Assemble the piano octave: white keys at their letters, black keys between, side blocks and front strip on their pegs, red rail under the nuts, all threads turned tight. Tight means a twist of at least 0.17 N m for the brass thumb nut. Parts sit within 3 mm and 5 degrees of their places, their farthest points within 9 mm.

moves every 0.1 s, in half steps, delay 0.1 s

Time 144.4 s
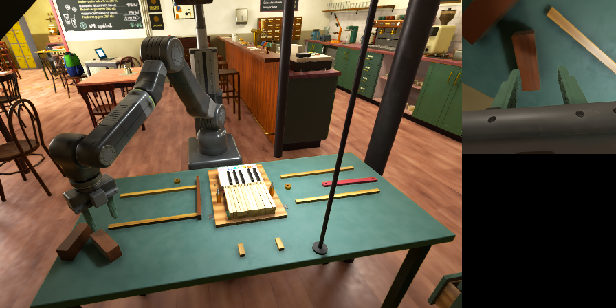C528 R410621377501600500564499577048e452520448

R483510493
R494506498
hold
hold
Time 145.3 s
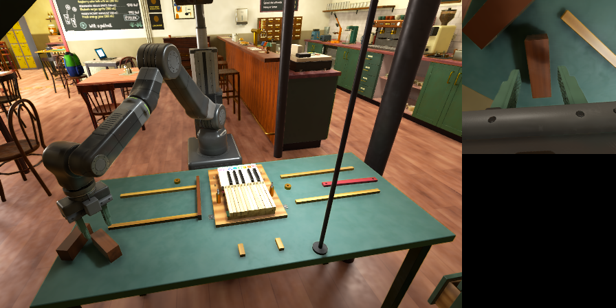C528 R407626373500600500563500578048e449524444

R512534493
R504524499
R501514502
R501504502
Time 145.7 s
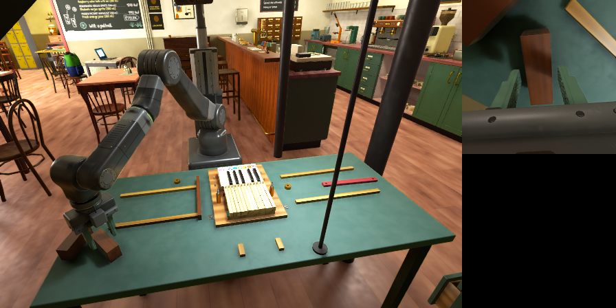C528 R409633371500600500563500578048e450528441

hold
R502498501499500502460
R500498500500500500460
R501498502500500500460
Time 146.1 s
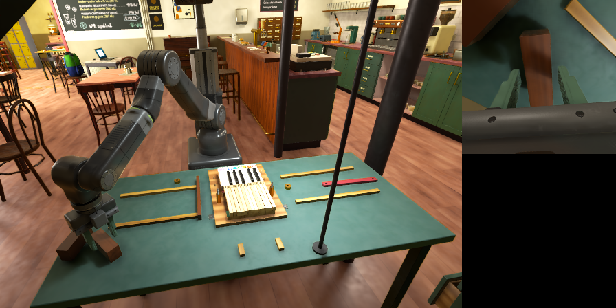C528 R409634371500600500563500578048e450528440

hold
hold
R502498501500500500467
hold
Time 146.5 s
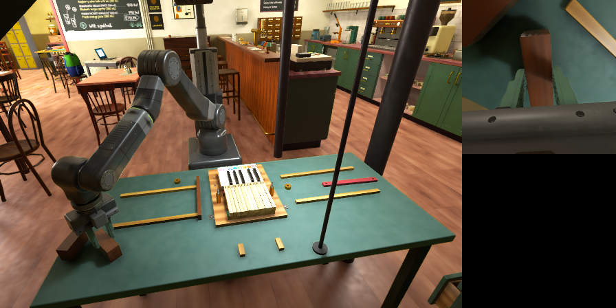C528 R409634372500600500563500578033e450528440

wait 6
R501496502
hold
R501496502
hold
hold
R501478502
R501454502
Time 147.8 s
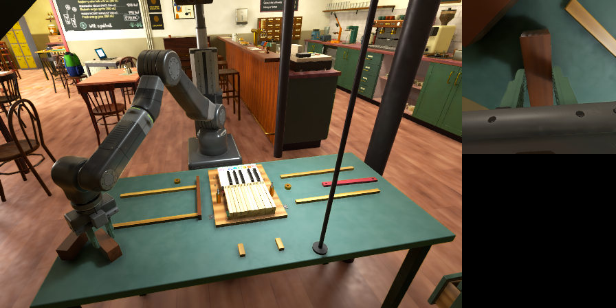C528 R409634372500600500563500578033e450528440

R507424506
R517408513500502500500
R549414533500506500500
R578438554500510500500
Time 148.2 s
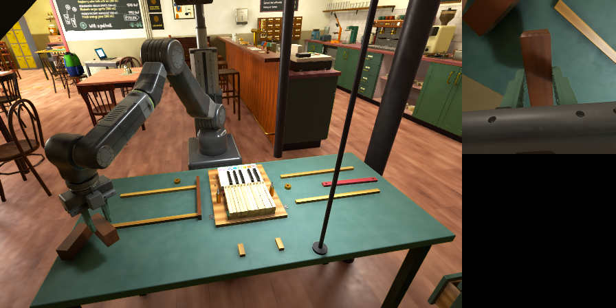C528 R411617374500600500564500577033e452521446

R597464566500514500500
R604486571500516500500
R606496573500518500500
R606498573501518498500
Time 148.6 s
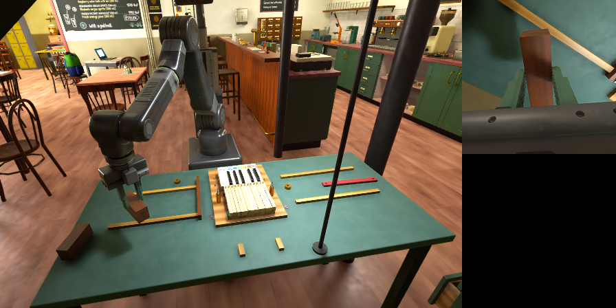C528 R433611388499600499572501570033e463507460

R606498573501520498500
R606498573502520501500
R604498572502520501500
R604498572501520498500
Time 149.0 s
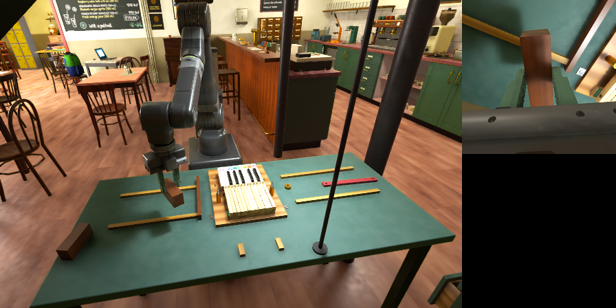C528 R456611403499600500581501558033e474498474

R604498572501520498500
R606498573501520498500
R606498573500520500500
R604498572500518500500
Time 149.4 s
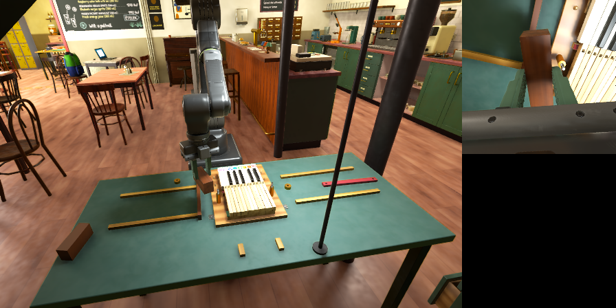C528 R479611419499600500590501545033e482493488

R604498571501518498500
R604498571501520498500
R606498571501520498500
R606498571501520498500
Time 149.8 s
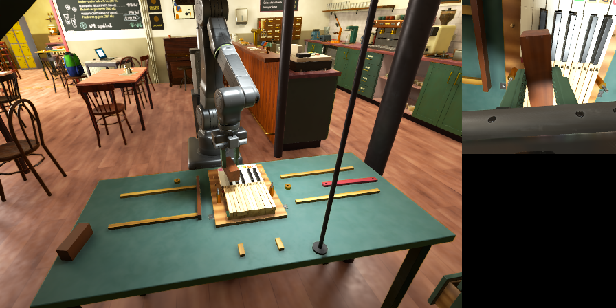C528 R502611435499600500595501531033e486490500

R602502570501516498500
R599508567501514498500
R589518558501510498500
R572530546
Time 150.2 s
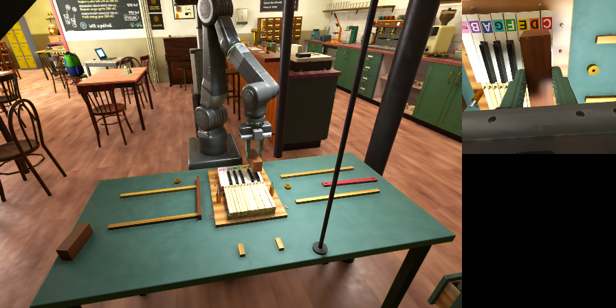C528 R521612448499600499598501520033e489490507

R544542528502504499500
R519548512501506498500
R506542502
R500528500500500500500
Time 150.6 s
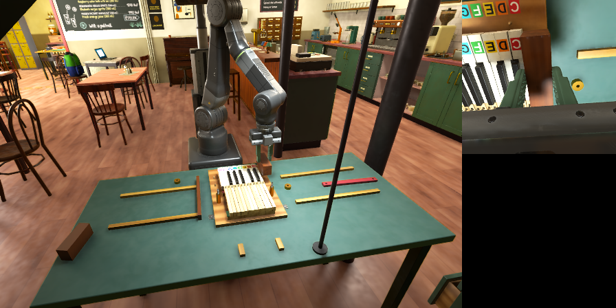C528 R532622455500600500599500515033e498491504

R498512499
R498502499
hold
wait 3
R499500498
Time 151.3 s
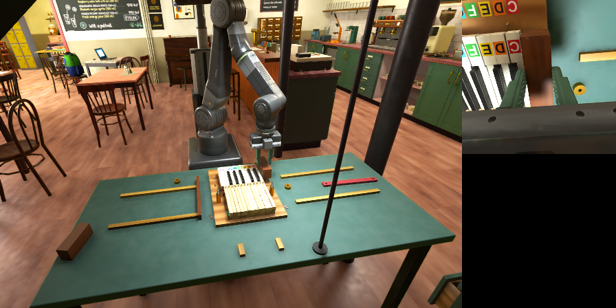C528 R532625455500600500599500516033e501492501

hold
R498500499
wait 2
R498498501
R496500501
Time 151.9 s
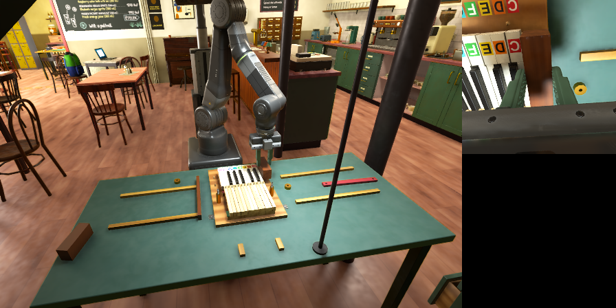C528 R532625455500600500599500516033e501493501

R496506501
R498512501
R499512502
R499512502
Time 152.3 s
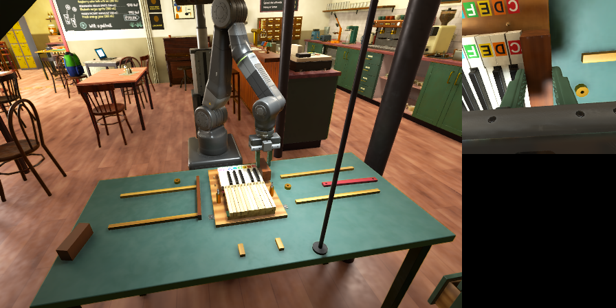C528 R531627455500600500599500516033e502493500

R498514499
R498514499
R498512499
R498514499
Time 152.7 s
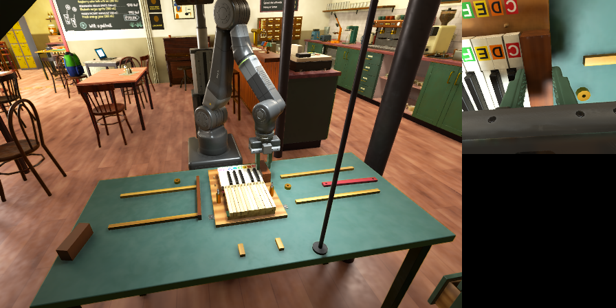C528 R531630455500600500599500516033e504494498

R498516499
R498514499
hold
hold
R498506499500500500510
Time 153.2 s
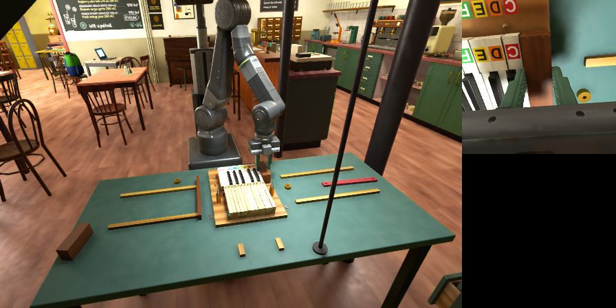C528 R531631455500600500599500516033e505494497

R498500499500500500505
hold
R498498499
hold
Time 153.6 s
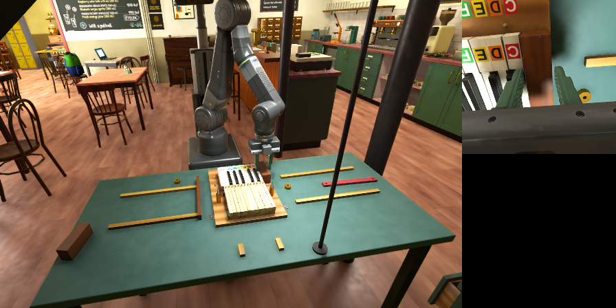C528 R531631455500600500599500516038e505494497

hold
hold
hold
R498482499
R492464498
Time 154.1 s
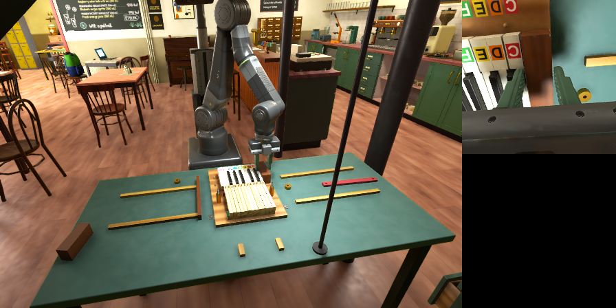C528 R531630455500600500599500516038e505494497

R467454484500502500500
R438456469500502500510
R411470455500502500500
R395486446500504500500
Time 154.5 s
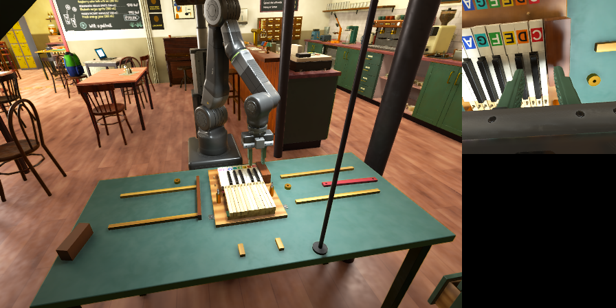C528 R522621450500600500599500515038e496491502

R388496442499504502500
R387498444499506502500
R387500444499506502500
R386500441499506502500
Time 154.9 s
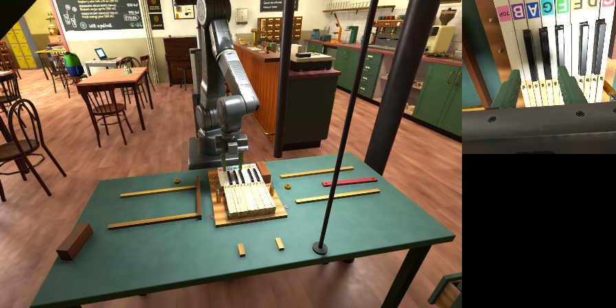C528 R498620438501600500599499511048e488491498

R386502441499506502500
R388500442499506502500
R388500442499506502500
R388500442499506502500
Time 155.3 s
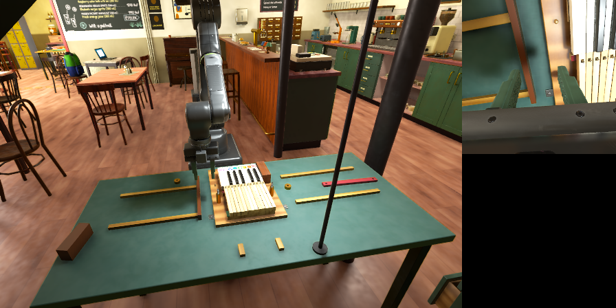C528 R473620425501600500600499507048e482493489

R386502441499506502500
R386502441499506502500
R388500442499506502500
R389500444499506502500
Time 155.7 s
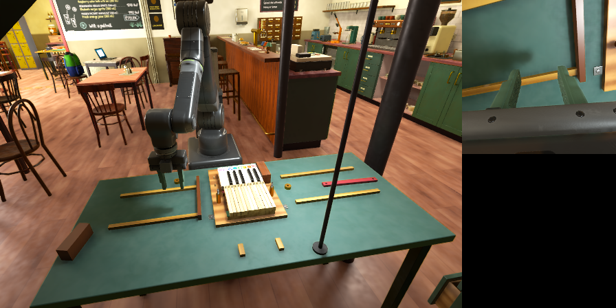C528 R448620412501600501600499502048e473497477

R389500444499506502500
R388500442499506502500
R388500442498506501500
R389500444498506501500
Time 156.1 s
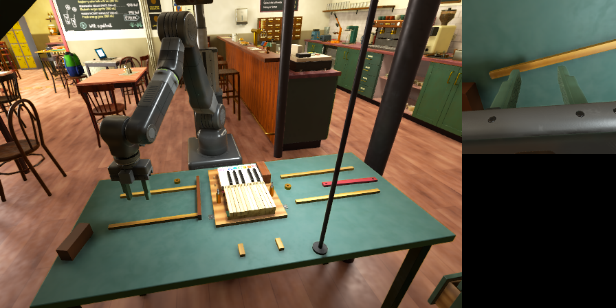C528 R424620400500600501600500497048e462504465

R393498445499504502500
R397500446499504502500
R405502453499504502500
R418502461499504502500
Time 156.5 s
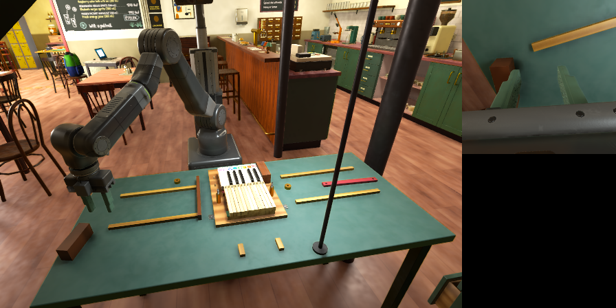C528 R400620387500600500600500494048e449515454

R436504469
R451508475
R467512484
R482512490
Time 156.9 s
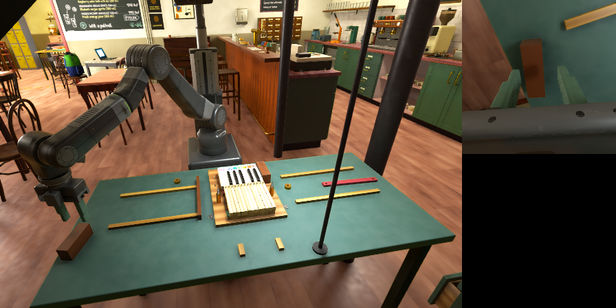C528 R386622381500600500600500492048e440525448

R493504496
hold
R501498502
hold
hold
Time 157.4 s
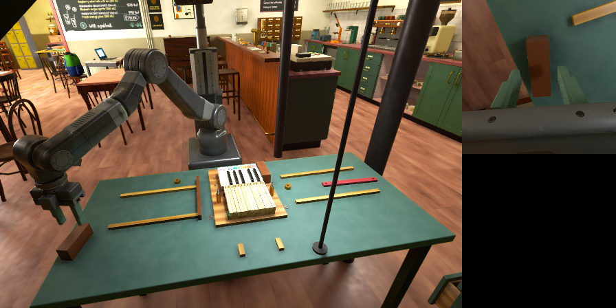C528 R385623380500600500600500493048e438528446

hold
R503498503
R505496504
R503496503
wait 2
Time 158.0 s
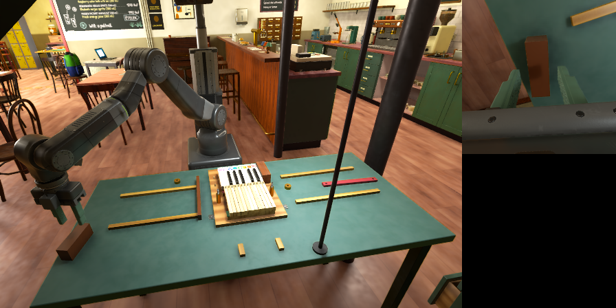C528 R385623380500600500600501493048e438527446

R500512494
R498526485
R499534483
R500530485
R500524492
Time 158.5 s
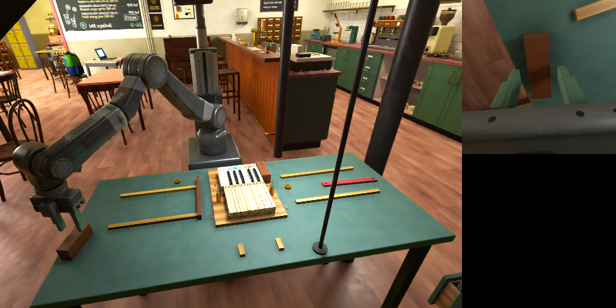C528 R384628377500600500600500493048e437531443

R501520498
R500514500
R501508502
R501502502
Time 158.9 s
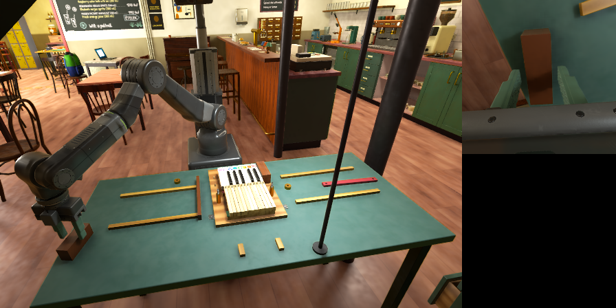C528 R384633376500600500600500493048e437534441

hold
R501498502500502500460
R501498502500502500460
R502498501500500500460
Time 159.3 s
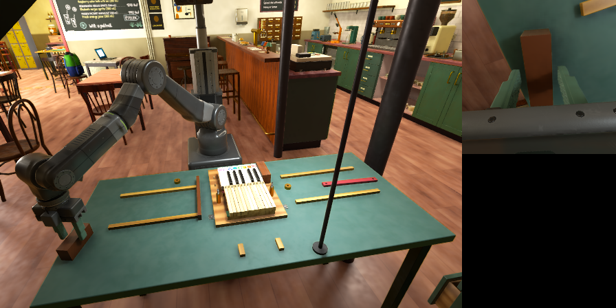C528 R384634376500600500600500492048e436534441

hold
hold
hold
R501498502498500499462
